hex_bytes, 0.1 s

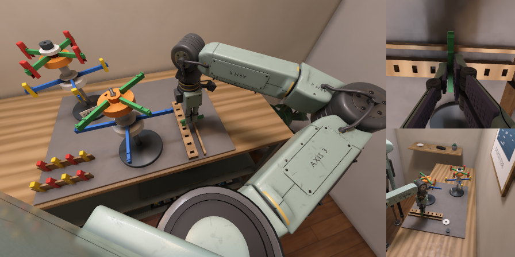R -10 448 380, 0 100 0, 32 0 -95, 7. Base. Camera 538, 0 81 59, 100 0 0

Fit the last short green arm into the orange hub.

7BE7BB6F88047FE6A1FFC800800800
